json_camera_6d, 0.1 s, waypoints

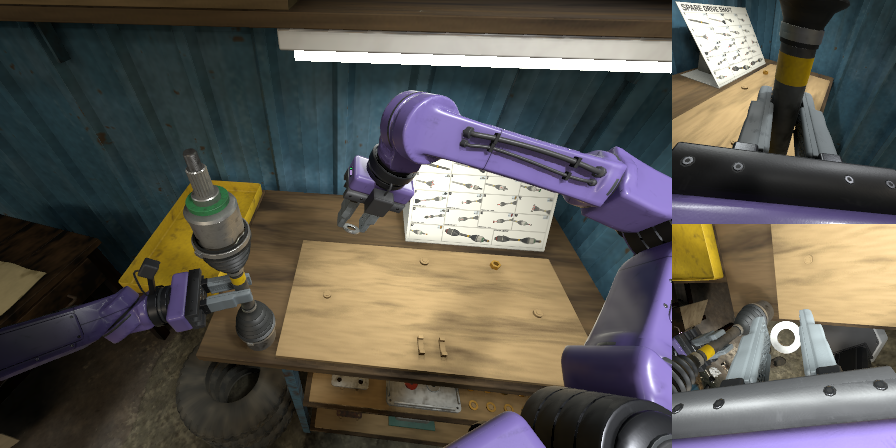R 31 -7 529, -34 54 77, 94 23 25, 31. L -169 118 553, 97 -18 18, 25 70 -67, 25. Base. Head -23 45. Camera 715, 0 -71 -71
{"right": {"position": [0.031, -0.007, 0.529], "rotation": [0.042, -0.810, 0.585, 0.939, 0.232, 0.255], "gripper": 0.031}, "left": {"position": [-0.169, 0.118, 0.553], "rotation": [0.005, -0.694, -0.720, 0.250, 0.698, -0.671], "gripper": 0.025}, "base": [0.000, 0.000, 0.000], "head": [-0.409, 0.785]}

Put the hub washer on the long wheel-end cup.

{"right": {"position": [-0.034, -0.036, 0.447], "rotation": [-0.159, -0.879, 0.450, 0.922, 0.030, 0.385], "gripper": 0.021}, "left": {"position": [-0.169, 0.120, 0.554], "rotation": [0.001, -0.698, -0.716, 0.248, 0.694, -0.676], "gripper": 0.015}, "base": [0.000, 0.000, 0.000], "head": [-0.392, 0.785]}
